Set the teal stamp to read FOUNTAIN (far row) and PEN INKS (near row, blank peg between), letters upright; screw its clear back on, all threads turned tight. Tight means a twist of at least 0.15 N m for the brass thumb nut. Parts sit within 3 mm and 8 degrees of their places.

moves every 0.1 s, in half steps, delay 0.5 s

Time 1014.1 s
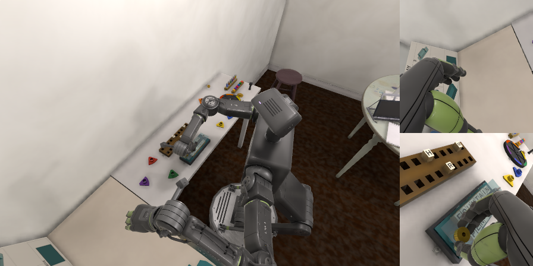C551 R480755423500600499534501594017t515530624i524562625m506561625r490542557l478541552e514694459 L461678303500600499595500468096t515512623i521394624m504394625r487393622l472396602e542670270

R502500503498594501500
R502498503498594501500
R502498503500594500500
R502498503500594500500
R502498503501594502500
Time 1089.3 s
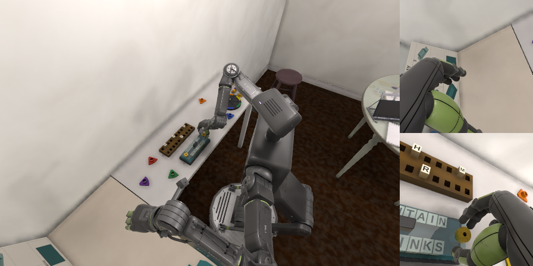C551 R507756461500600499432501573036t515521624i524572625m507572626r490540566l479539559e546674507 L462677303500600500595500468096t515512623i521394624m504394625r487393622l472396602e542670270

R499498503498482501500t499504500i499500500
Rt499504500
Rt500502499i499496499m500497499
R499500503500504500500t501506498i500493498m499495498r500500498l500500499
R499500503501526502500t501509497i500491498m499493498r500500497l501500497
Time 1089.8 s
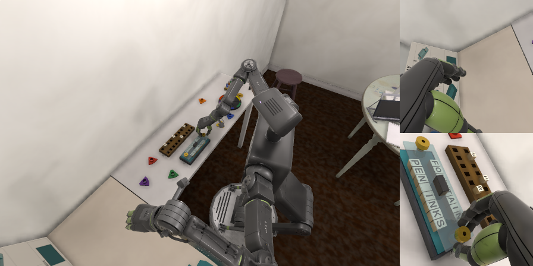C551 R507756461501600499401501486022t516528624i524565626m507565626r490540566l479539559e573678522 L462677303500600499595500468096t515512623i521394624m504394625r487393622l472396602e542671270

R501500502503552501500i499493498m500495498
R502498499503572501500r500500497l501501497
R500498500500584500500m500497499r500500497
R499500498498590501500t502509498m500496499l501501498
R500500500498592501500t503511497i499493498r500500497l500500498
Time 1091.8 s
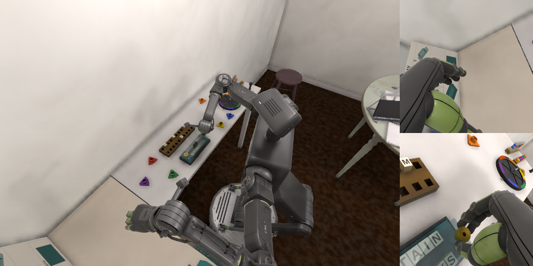C551 R506756461499600501515499599016t515531624i524563626m506562625r490542556l478542551e533688499 L462677303500600499595500468096t515512623i521394624m504394625r487393622l472396602e542670270

R503500501498556501500
R503498501500536500500
Rt504513496m500495498r500501500
hold
R503498501500500500500
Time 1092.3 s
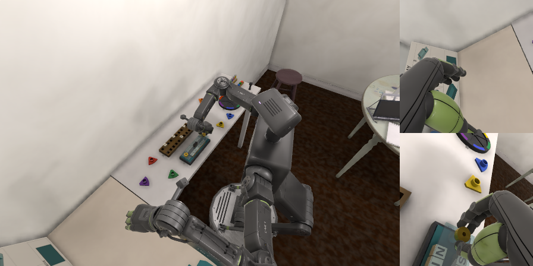C551 R506755461499600501563499577016t515531624i524562626m506562625r490542556l478542551e532691498 L461677303500600499595500468096t515512623i521394624m504394625r487393622l472396602e542670270

hold
Rt506513496
hold
hold
Rt504509498i499495498m500497499
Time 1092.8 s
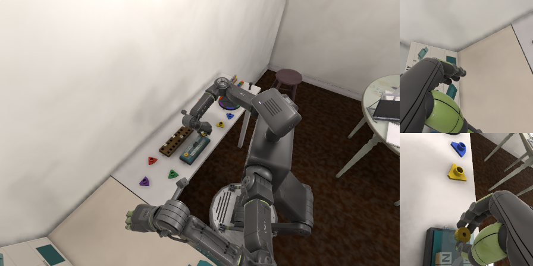C551 R506755461499600502585500553016t513531624i524562626m506562625r490542556l478542551e532693498 L461677303500600499595500468096t515512623i521394624m504394625r487393622l472396602e542671270

R503496501498494501500t501502500i500499500m500499500e497482495
R503498501498468501500t500498500i500502500m500502500e495446484
R502498499501436502500t500497500i500504500m500504500e490420470
R503498501501412502500t500494500i500508500m500507500r500500501l500500501e496422472
R503496501500398500500t500491500i500510499m500508500r500500503l500498504e505440485
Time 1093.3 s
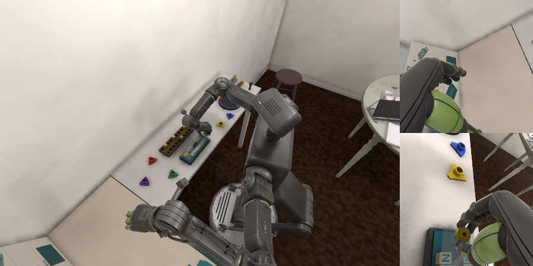C551 R506755461500600502585499553016t514531624i524562626m506562625r490543556l478542551e532693498 L462677303500600499595500468096t515512623i521394624m504394625r487393622l472396602e542671270

R504500502500394500500t501494500i499507499r500499503l500499503
R501500502501394502500t501498500i499502500r500498506l501498505
R501498502501404502500r500499504l500500503
R501498502500422500500r500500504l500500503
R503498501500454500500i500499500r500500502l500500502
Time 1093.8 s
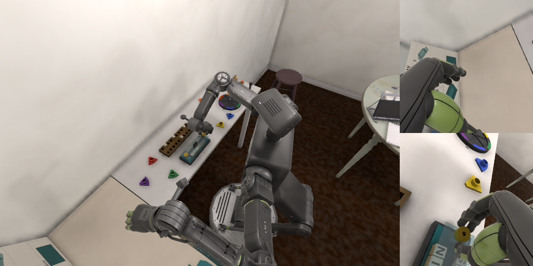C551 R506755461498600501556500583025t514527624i524567626m506567625r490543556l478542551e531679494 L462677303500600499595500468096t515512623i521394624m504394625r487393622l472396602e542670270

Rr500500502
Rr500500502l501500501
Rr500500502l501500501
R501498502500496500500t500499500r500499501
R499498503502474499500r500499501e512488507
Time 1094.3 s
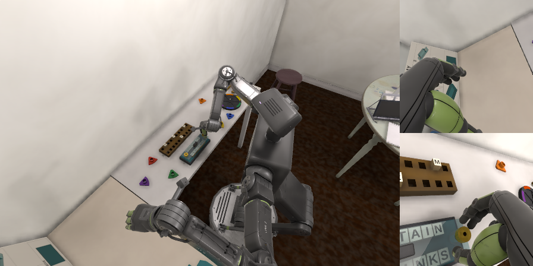C551 R507756461498600500476500597036t515522624i524573625m506572625r490541562l478540557e537673499 L462677303500600499595500468096t515512623i521394624m504394625r487393622l472396602e542670270

R499498503502446496500l500499501
R502498503503426498500
R502498503500412500500
R502498503500408500500t501505499i500497499m500498499r500500499l501500499e594532575
R502498503500408500500t500503500i500497500m501496500r500500499l501500500e606562579
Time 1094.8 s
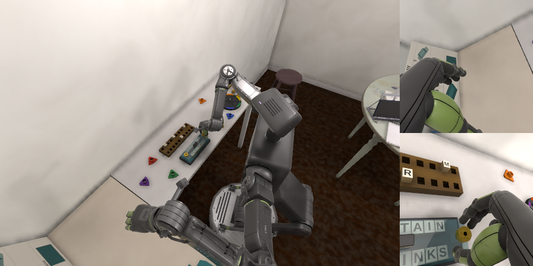C551 R507756460498600499463500593035t515522624i524572625m506572625r490541566l479540559e538672500 L462677303500600499595500468096t515512623i521394624m504394625r487393622l472396602e542671270

R502500503500418500500t501503500i500498500m500498500e598562563
R500498504501434502500t501506499i500497499m500497499r500501498l500501498e579542542
R499498503499460503500t500501500i500499500m500499500r500500501l500501500
Rt500505500i500497500m500497500r500500499l500500499
Rt500499501i500501501m500500501r500500501l500500501
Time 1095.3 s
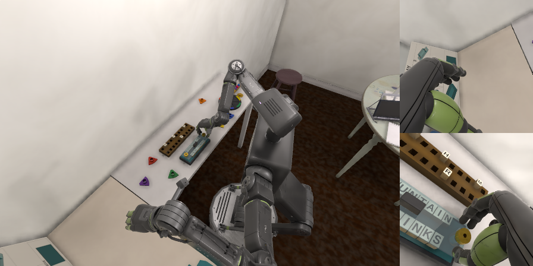C551 R506756461500600500412500548035t515522624i524571625m506572625r490540566l479539560e554673512 L462677303500600499595500468096t515512623i521394624m504394625r487393622l472396602e542671270

Rt500498501
Rt500498500i500501500l500500501
R503500501t500506499i500496499m500497499
R503498501501500497500t501514496i499492498m500493497r500500497l500500498
R503500501t500504500i500496500m500495500r500500501l501500500
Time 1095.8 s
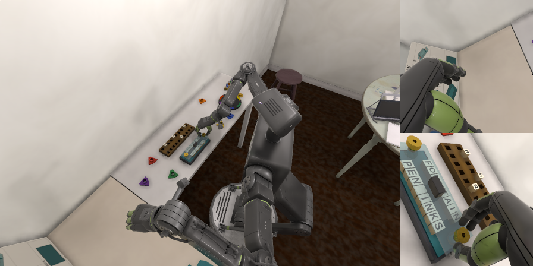C551 R506755461499600500400499500026t515527624i524568625m506568625r490540565l479540559e570682522 L462677303500600499595500468096t515512623i521394624m504394625r487393622l472396602e542671270

Rt500496501i500503501m500500501r500500501
Rt501508498i500497499m500498499r500500501
R501498502t502521493i499491497m500492496r500500497l500500498
Rt502521493
Rt501514496i499494499m500493498r500500497l501500497
Rt502516495i498492498m499492497r500500497l501501498
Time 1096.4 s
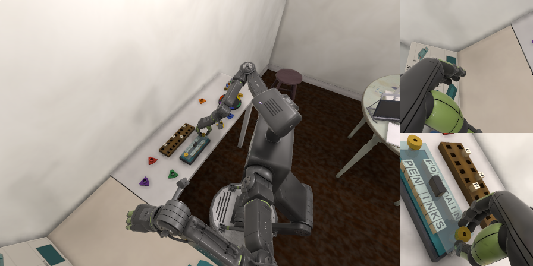C551 R507756461501600500400501501019t515531623i523565625m506565624r490540564l479539558e570682522 L462677303500600499595500468096t515512623i521394624m504394625r487393622l472396602e542671270

Rt502517494l501501498
Rt503520493i498490497m500489496r500500497l500500498
R501498502t503522492i499489497m500489496r500500497l500500498
R501496502t504525490i499487496m500488495l500500498
Rt504528488i498486495m499486494r500501497l500500498
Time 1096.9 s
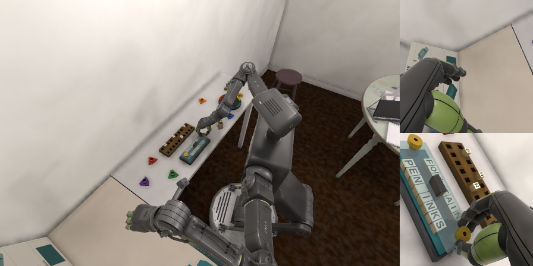C551 R507756461501600500400501501017t515532623i524564625m506564624r490540563l479539557e570682522 L462677303500600499595500468096t515512623i521394624m504394625r487393622l472396602e542671270

R502496499l500501498
Rt504527489
Rr499501499
hold
R500498500498508501500
R500498500498524501500r500502499l500501499
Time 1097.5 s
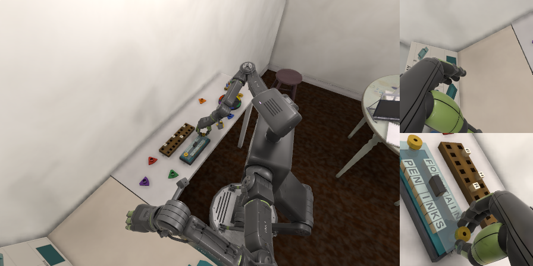C551 R507756461501600500400501501016t515533623i524563625m506563624r490540559l479540553e570682522 L462677303500600499595500468096t515512623i521394624m504394625r487393622l472396602e542671270

R500498500500534500500
R500498500500538500500
R500498500500538500500
R501498502500538500500
R501498502500538500500
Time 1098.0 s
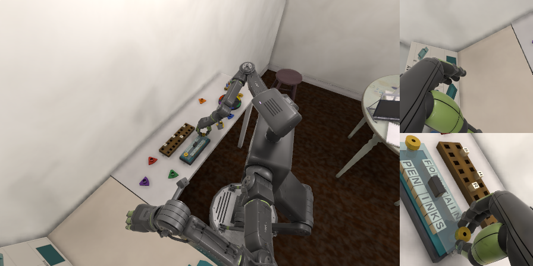C551 R507755460500600500400500503016t514532624i524563625m505563624r490542556l478541551e570682522 L462677303500600499595500468096t515512623i521394624m504394625r487393622l472396602e542671270

R501498502500538500500t508527489
R501498502500538500500e458492475
R501498502500538500500
R501498502500538500500t511528489i498489496
R501498502500538500500
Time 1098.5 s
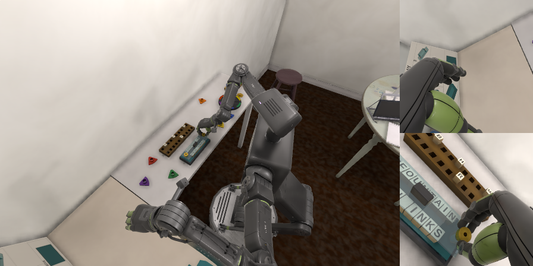C551 R507756460500600500407500536015t512533623i524562624m505563625r490543556l478542551e560682518 L462677303500600499595500468096t515512623i521394624m504394625r487393622l472396602e542671270

R502498503500530500500
hold
R501498502500504500500
Rt512528488i497488496
hold
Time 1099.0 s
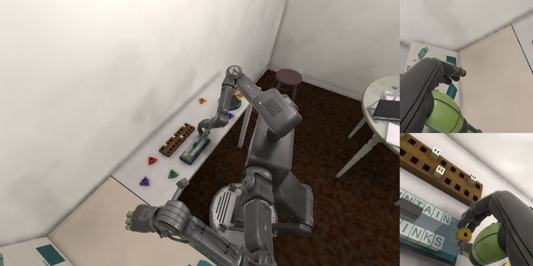C551 R507756460500600500427500568015t511533623i524561624m506564625r490543556l478542551e549682512 L462677303500600499595500468096t515512623i521394624m504394625r487393622l472396602e542671270

R501498502500496500500t507514495i499494498m500492497
R502496503500486500500t499500500i501500500m500499500
R502492503t499498500i500502500m500502500
R501488502500506500500t499497500i500504500m500504500
R503476501500516500500t501489500i500511500m500511500r500499502l500499501
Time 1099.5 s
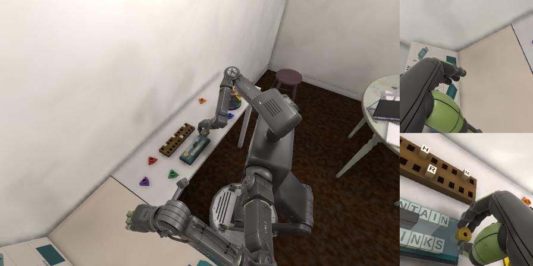C551 R507755460500600500433500575015t511533623i524561624m506564625r490543556l478542551e546682510 L462677303500600499595500468096t515512623i521394624m504394625r487393622l472396602e542670270

R504460500t503488500i500513500m500509500r500496504l501497503
R511444502t503491500i499507500m500505500r500499505l500499504
R521428503t503497500r500499503l500499503
R533420503r500501505l501499506
R541420505e542452506
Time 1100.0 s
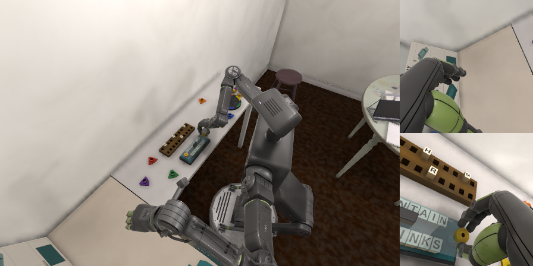C551 R507754461500600500432500573022t511529624i524565625m506567625r490543556l478542551e547682510 L462677303500600499595500468096t515512623i521394624m504394625r487393622l472396602e542671270

R538430504e540458507
R525446503r500500502e528472503
R513466501e517482501
R506484501r500499501
Rr500499501
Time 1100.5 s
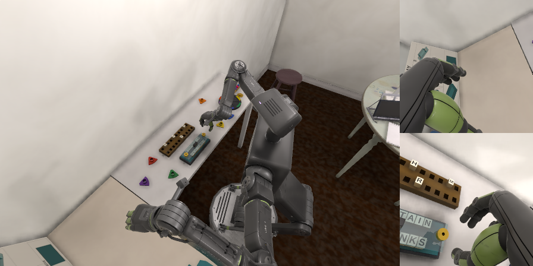C551 R512736461500600500434500575040t515519624i523574625m506574625r490541563l479539557e552673511 L462677303500600499595500468096t515512623i521394624m504394625r487393622l472396602e542671270

hold
hold
hold
hold
hold
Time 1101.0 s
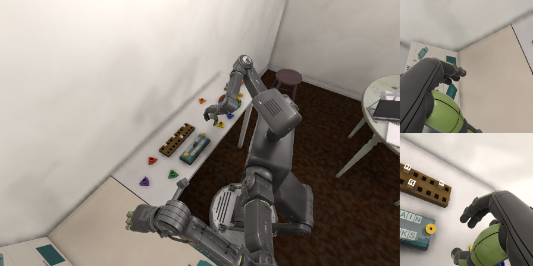C551 R517726461500600500434500575040t515519624i523574625m506574625r490541566l479539559e560666512 L462677303500600499595500468096t515512623i521394624m504394625r487393622l472396602e542671270

hold
hold
hold
hold
hold
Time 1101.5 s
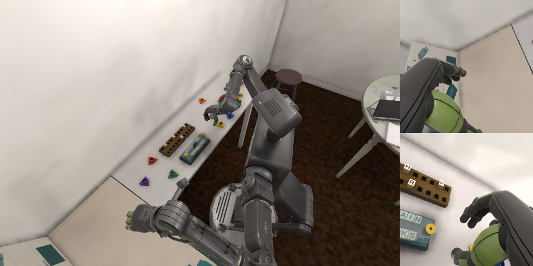C551 R516726461500600500434500575040t515519624i523574625m506574625r490540566l479539559e559666512 L462677303500600499595500468096t515512623i521394624m504394625r487393622l472396602e542671270

hold
hold
hold
hold
hold
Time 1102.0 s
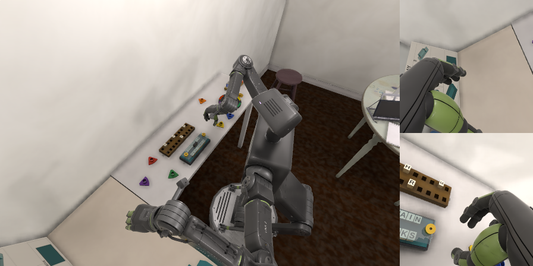C551 R516726461500600500434500575040t515519624i523574625m506574625r490540566l479539559e559666512 L462677303500600499595500468096t515512623i521394624m504394625r487393622l472396602e542671270

done
